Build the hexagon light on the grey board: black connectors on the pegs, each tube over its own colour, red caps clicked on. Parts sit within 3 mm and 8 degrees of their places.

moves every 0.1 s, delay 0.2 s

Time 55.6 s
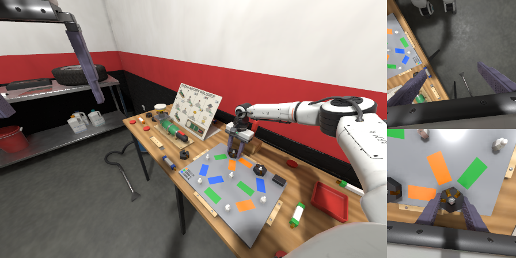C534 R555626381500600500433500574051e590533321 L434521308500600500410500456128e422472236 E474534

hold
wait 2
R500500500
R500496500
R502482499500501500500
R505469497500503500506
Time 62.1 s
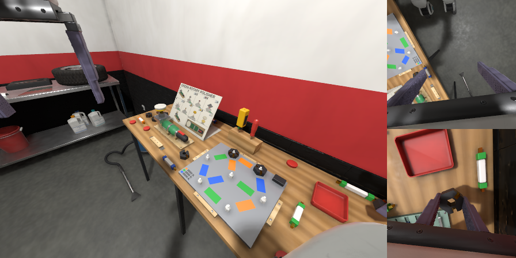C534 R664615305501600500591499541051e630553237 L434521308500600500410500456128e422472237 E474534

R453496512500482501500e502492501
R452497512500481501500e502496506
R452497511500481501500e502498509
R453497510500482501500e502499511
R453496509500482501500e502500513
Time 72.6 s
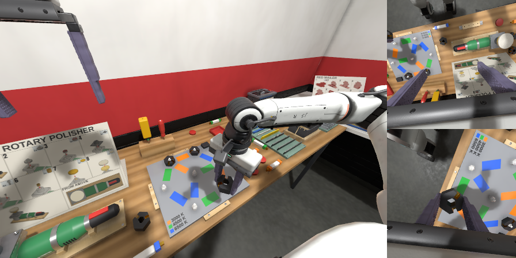C534 R525595314500600500430500572051e600524314 L434521308500600500410500456128e422472237 E474534

B500500443
B500500446
B500500450
B500500454
B500500459
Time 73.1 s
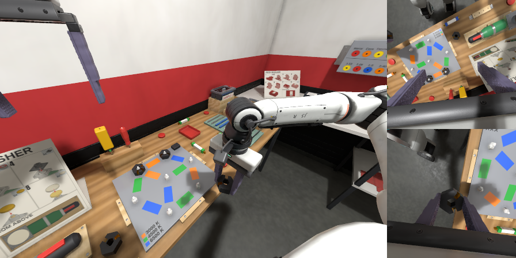C534 R525595314500600500430500572051e600524314 L434521308500600500410500456128e422472237 E474534

R499499500 B500500464
B500500468
L499500500 B500500473
B500500478
L499500499 B500500483
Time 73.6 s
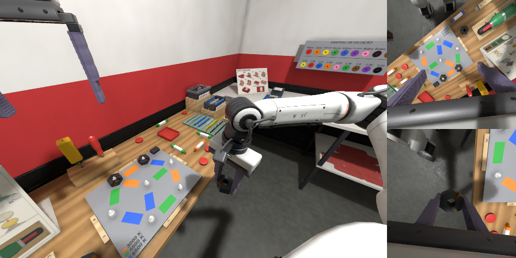C534 R525595314500600500430500572051e600524314 L434521308500600500410500456128e422472237 E474534

R499500500 B500500488
B500500493
hold
hold
R486505504500494500500 L486509493500494500460e483503492
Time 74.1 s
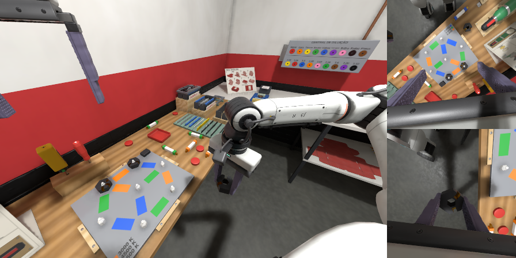C534 R525595314500600500430500572051e600524314 L434521308500600500410500456128e422472237 E474534

R471511508500488500500 L472518485500488500460e469505483
R461514511500484500500 L461524481500484499460e462508478
R458515512500482500500 L459525479500483500500e462510476
R458515512501482501500 L460525478500483500500e463514476
R458515512501482501500 L459525478500482500500e463519477
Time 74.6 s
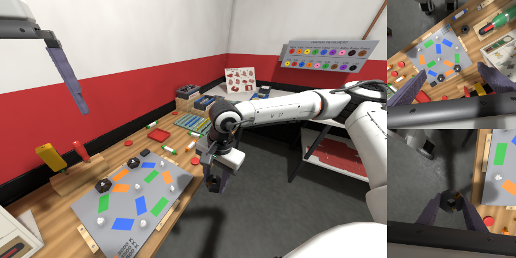C534 R514599317500600500420501560051e589523321 L424528303500600500418500442128e411474230 E474534

R458516513500482501500 L458526479499482500460e467520478
R457516513500482501500 L458526479499482500476e470522478
R459517512501482501500 L459526478499482500500e472523477
R461518511501482501500 L459525477500483501500e476522476
R469518509501485500500 L459526477500482501500e477525476
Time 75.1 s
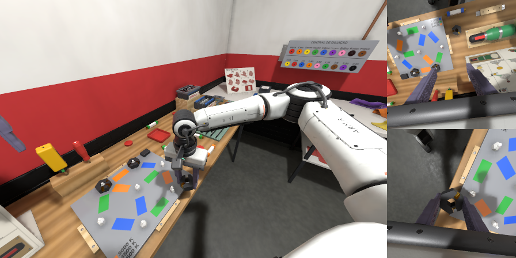C534 R491608324501600499404501529051e564527328 L401542291501600500443501418075e391485217 E474534

R478515507501489501500 L460525476500482500500
R488508505500494501500 L461524474499482500500e482526475
L463523472499482500500e484528475
R500500500 L463523471500482500500
L464522470500482501500e489529473
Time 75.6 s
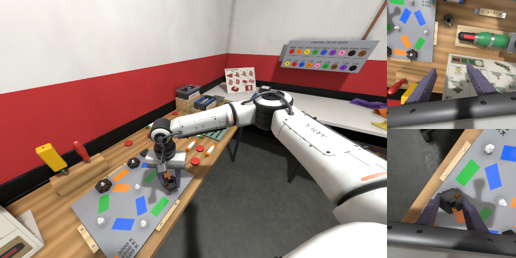C534 R476616328500600500400500505051e549532329 L378556277500600500475500403075e379499202 E474534

L465521467500482501500
L466521466499481500500
L468520465499481500500
L468519463500482501500
L469518461500482501500
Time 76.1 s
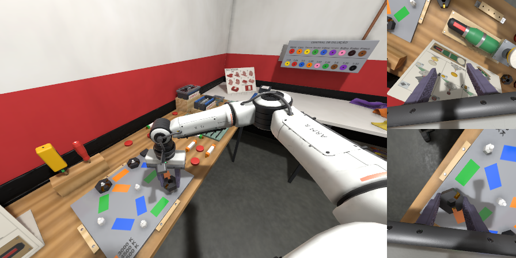C534 R475616328500600500400500505051e549532329 L360568261500600501506501400075e373515187 E474534

L471518459499482500500
L472517459499482500500
L473516458500482501500
L474515456500482501500
L476514454499482500500
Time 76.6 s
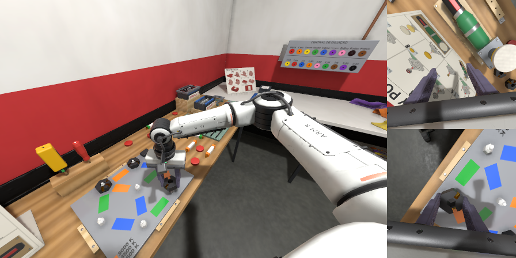C534 R475616328500600500400500505051e549532329 L342579237501600500544500410075e374530172 E474534

L477514454499482500500
L477514454499482500500
L477514454499482500500
L477514455499483501500e508506487
L478516457499483501500e507504489
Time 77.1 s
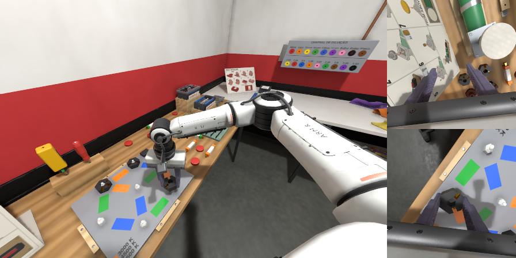C534 R475616328500600500400500505051e549532329 L328587212501600501573500431075e379543162 E474534

L480520461499482501500
L483528470500481501500
L488536479499482500500
L494543488499482500500e504508497
L497546495500483501500e504510497
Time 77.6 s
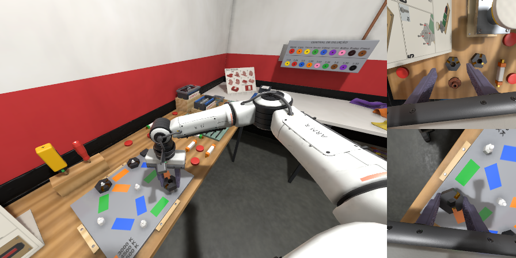C534 R475616328500600500400500505051e549532329 L318596191500600501590500457075e383546156 E474534

L499539499500486501500e503506498
L500528499500490500500e501503500
L499514500
L500504501
L500500501500500501500
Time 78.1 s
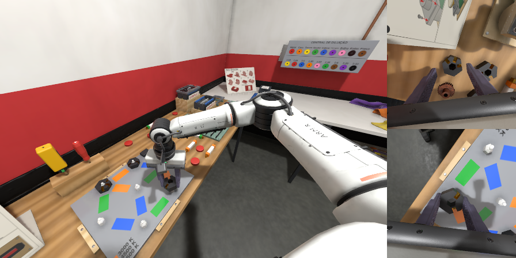C534 R476616328500600500400500505051e549532329 L315619186501600500599499487075e384549156 E474534

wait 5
L500500501
hold
hold
hold
R501505499
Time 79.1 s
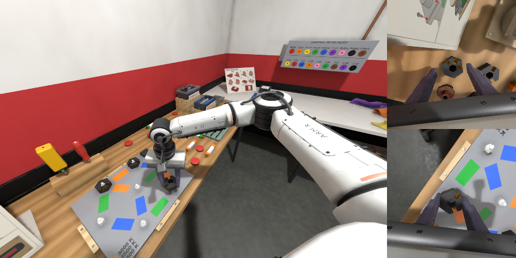C534 R475616328500600500400500505051e549532329 L315621186500600500599500489075e384549156 E474534

R502511498
R502515499
R501517500
R500516500
R500514500
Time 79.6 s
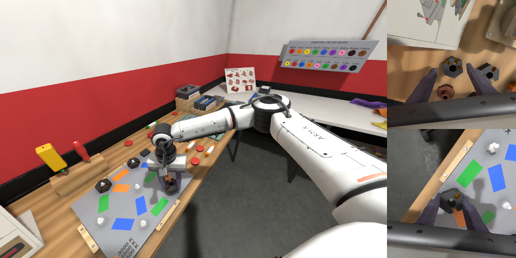C534 R476621328500600500400500505051e549534329 L315621186500600500599500489075e384549156 E474534

R500508500
hold
R500500500
hold
R500500500501500500517 L500502500
L501510499
L502518499
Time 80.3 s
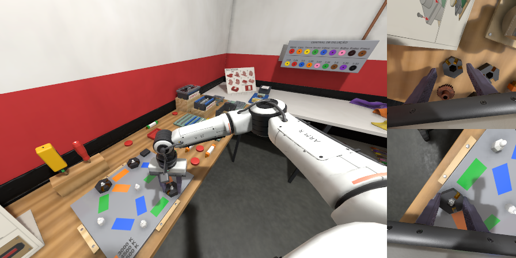C534 R476626328500600500400500505051e548537329 L315621186500600500599500489075e384549156 E474534

L502519499
L501515499
L500508499
L500503500
hold
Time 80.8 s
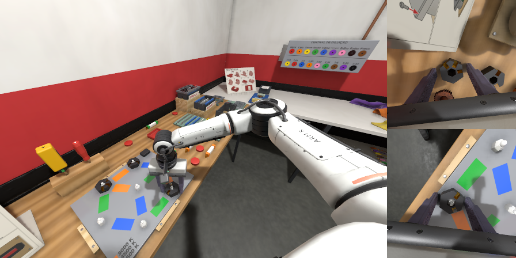C534 R476626328500600501400500505068e548537329 L316629186500600500599500489075e384549156 E474534

L500500500500500500466
hold
hold
hold
hold
hold
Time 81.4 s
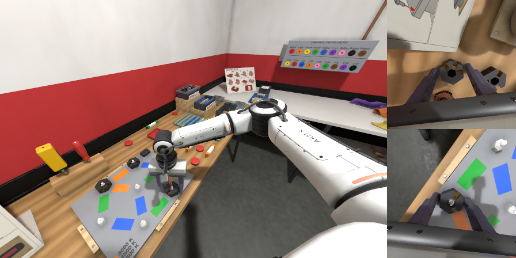C534 R476626328500600501400500505068e548537329 L316630186500600500599500489060e384549156 E474534

hold
hold
R501483500 L500482500e502503498
R505468501 L500463500500499500500e503501496
R521468505 L501452500500496500500e500497498
R538476508499500500500 L502449501500494499500e499494500
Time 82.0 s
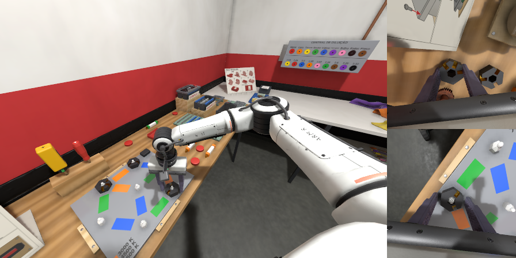C534 R477621328500600501400500505068e549536329 L316624186500600500599500489051e384550155 E474534

R546484511 L505449507500492499500e497494503
R548490511 L510452514499491500500
R549494510 L518465526499491500500
R547496510 L525480536500491500500
R538498509 L529492542500492499500
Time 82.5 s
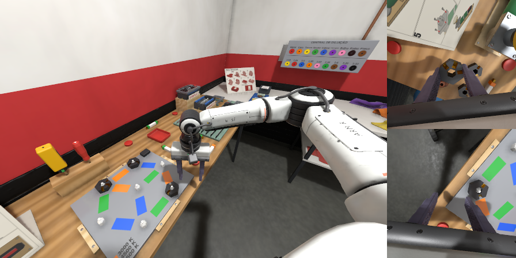C534 R499611333499600500400499505068e570529327 L319597191499600500600501503051e384548155 E474534

R526498506 L530498544500493499500
R513499503 L530501545501493499500
L531501545501493499500
L531501545501493499500
L532501545501493499500
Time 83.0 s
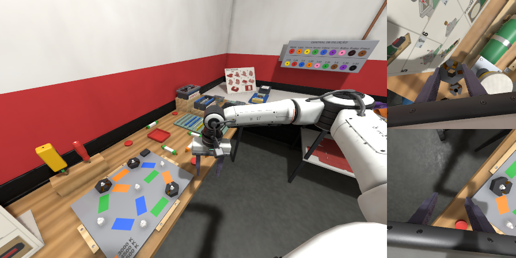C534 R514609337499600500400499505068e587529322 L335594214499600499598501518051e382544157 E474534

L533501543501493499500
L534500542501493500500
L535500541501492500500
L536500540501492499500
L538500538501493499500
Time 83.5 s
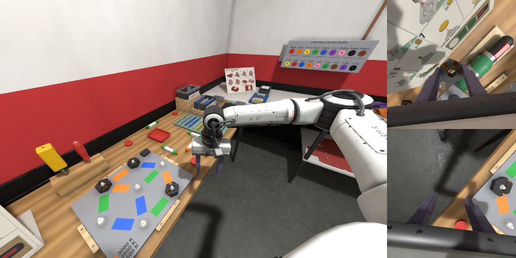C534 R514610337500600500400500505068e586529322 L353594238499600499595501532051e377537166 E474534

L540500537501493499500e493479529
L541500535501492500500
L541499533501492500500
L543500531500492499500
L544500530500492499500
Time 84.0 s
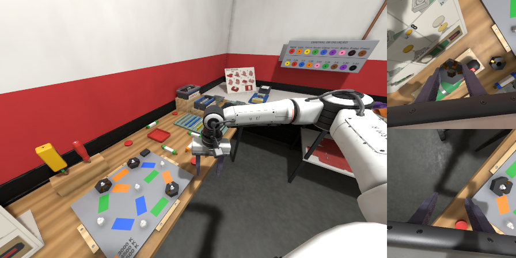C534 R514609337500600500400500505068e586529322 L375594258499600500589501545051e372526182 E474534

L545499529501493500500
L547499527501493499500e504483538
L547500524501492499500e508483541
L548500523501492500500e510485541
L549500522501493500500e513487542
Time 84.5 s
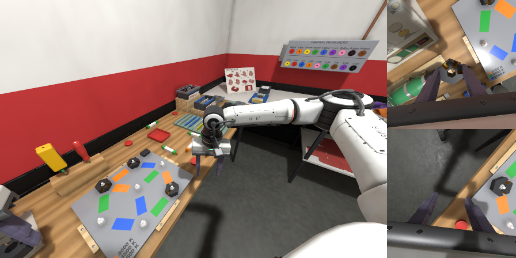C534 R514610337500600500400500505068e586529322 L398594273500600500583501556051e372516204 E474534

L549500520500493499500e516488542
L549499519500493499500e519489541
L550499519500493499500e523490542
L550500519501493499500
L549502519501492499500
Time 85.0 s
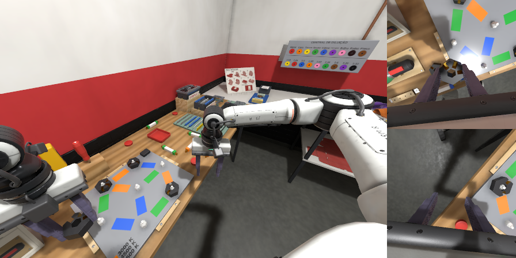C534 R514610337500600500400500505068e586529322 L428594286499600500573501568051e380508228 E474534

L546509518500491500500
L542520517500491500500
L530534512501492499500
L516543506501492499500
L505539502501494500500e508516513
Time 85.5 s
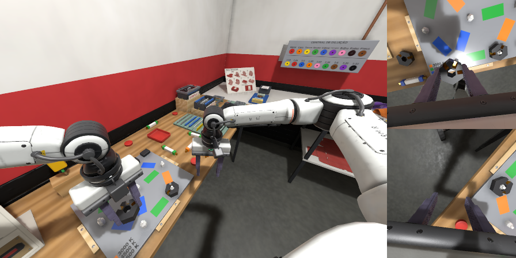C534 R514610337500600500400500505068e586529322 L451599295499600499562501578051e396508250 E474534

L500528501501496500500e504510507
L500514500
L500504500
hold
hold
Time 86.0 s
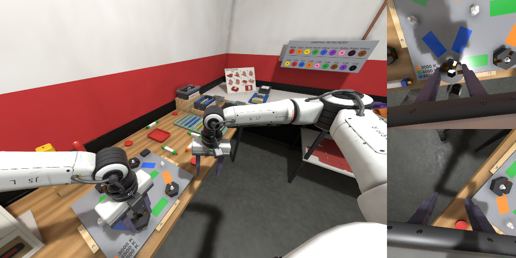C534 R514610337500600500400500505068e586529322 L456616297500600500554500584051e401515258 E474534

L500505500
L501512499500499500500
L501516499
L500516500
L500516501
L500515500
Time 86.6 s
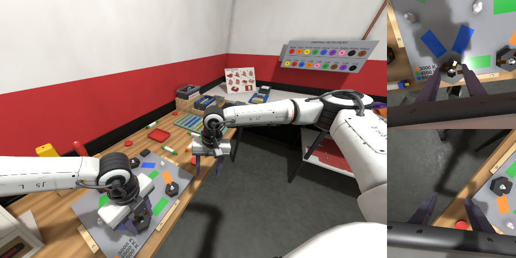C534 R514610337500600500400500505068e586529322 L456621297500600500553500585051e401518259 E474534

L500508500
L500502500
hold
hold
L500501500500500500517
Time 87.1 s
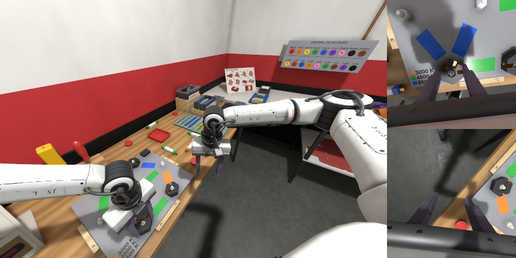C534 R514610337500600500400500505068e586529322 L456626297500600500553500585051e402521260 E474534

hold
hold
hold
L500491500500501500500
L499475499
L493469495500505500506
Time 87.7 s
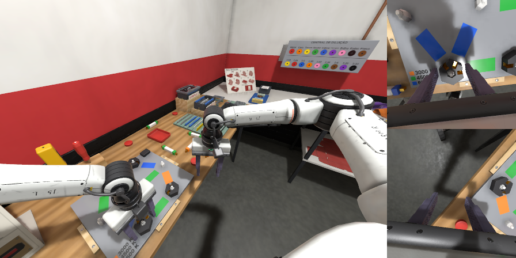C534 R514610337500600500400500505068e586529322 L456627297500600500554500584068e402521260 E474534

L485476488500512500500
L480485483500517500500
L478491482499518500500
L477494482499518500500
L476497481500517500500e481496476
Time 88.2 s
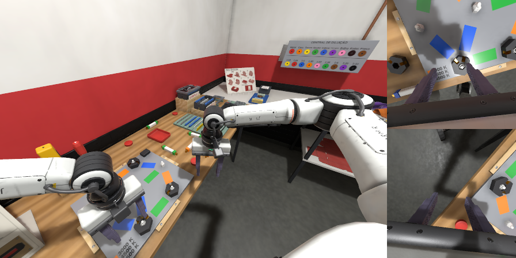C534 R514610337500600500400500505068e586529322 L449614291500600501569499572074e395514252 E474534

L476498480500517500500
L476499480499518500500
L475501480499518501500
L476503481500517501500
L477505481500517500500
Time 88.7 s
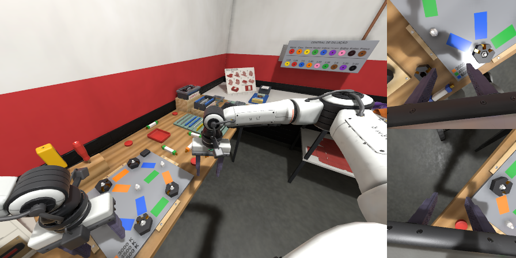C534 R514610337500600500400500505068e586530322 L436613280500600500590500544074e384513238 E474534

L478507481500518500500
L478510482500518500500e487513473
L479513484499517500500e488517475
L482514486499516501500e490517479
Re499496500 L487512489500513501500e493517484
